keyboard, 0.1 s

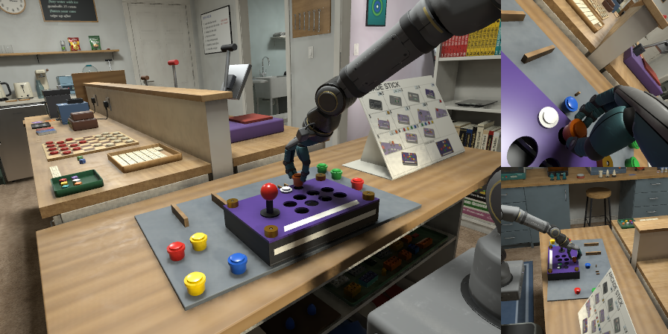R 95 261 706, 0 100 0, -51 0 86, 22, tips 12 22 104, 20 57 105, 6 57 105. Base. Camera 358, -2 31 95, 100 6 0

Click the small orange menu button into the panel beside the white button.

> f5 x14 thumb 0 -5 1 index 0 3 1 middle 0 3 1
